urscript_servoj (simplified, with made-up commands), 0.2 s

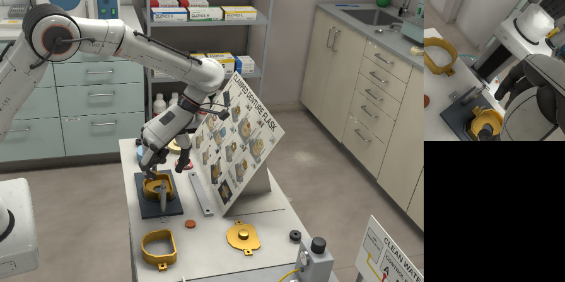R joints -7 35 84 -42 121 136, 542 35 105, 1 2 -100, -99 -16 -1, 38, tips 22 24 171, 22 105 167, 9 62 106, -14 57 94, -30 55 84. Torso joints 522. Base. Camera 225 -909 824, 37 77 -52, 91 -40 6
servoj([-0.1165, 0.6024, 1.4703, -0.7315, 2.1046, 2.3685])
rq_move(184)
set_thumb([0.022, 0.024, 0.171])
set_index([0.022, 0.105, 0.167])
set_middle([0.009, 0.062, 0.106])
set_ring([-0.014, 0.057, 0.094])
set_little([-0.030, 0.055, 0.084])
set_torso([0.522])
set_base([0.000, 0.000, 0.0000])

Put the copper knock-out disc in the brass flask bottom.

servoj([-0.1219, 0.5928, 1.4653, -0.8338, 2.1261, 2.2486])
rq_move(200)
set_thumb([0.022, 0.029, 0.160])
set_index([0.024, 0.099, 0.156])
set_ring([-0.014, 0.057, 0.093])
set_little([-0.030, 0.055, 0.085])
set_base([0.000, 0.000, -0.0001])
